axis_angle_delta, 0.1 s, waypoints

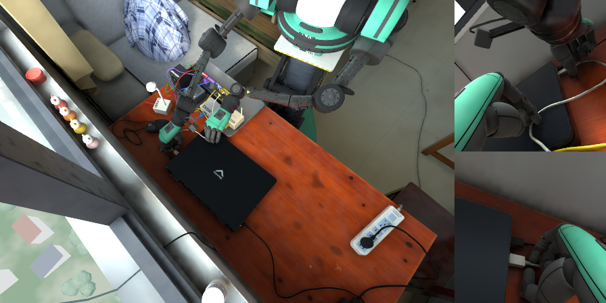R 699 -279 -3, 19 13 -97, 87 -48 10, 1, tips 18 35 107, 18 59 108, 7 44 74, -10 40 66, -21 39 59. L 589 -169 38, 47 -5 -88, -88 8 -47, 0, tips 13 -63 114, 21 -41 122, 3 -48 123, -13 -47 121, -28 -49 109. Base. Camera 910 150 878, -33 -24 -91, -52 85 -3

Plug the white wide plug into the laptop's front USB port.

right position: 0.3 -0.1 -0.4; rotation: 0.91 -0.24 0.33 0.5; gripper: 0.0; thumb: 0.0 0.2 0.0; index: 0.1 -0.7 0.0; middle: 0.0 0.0 0.0; ring: 0.0 0.1 -0.1; little: 0.1 0.0 -0.1
left position: 0.2 0.3 -2.1; rotation: 0.60 0.77 0.21 1.6; thumb: 0.9 -2.4 -2.0; index: -0.3 2.2 -1.5; middle: 0.2 1.4 -0.8; ring: 0.0 0.0 0.0; little: 0.0 0.0 0.0
base: 0.0 0.0 0.0
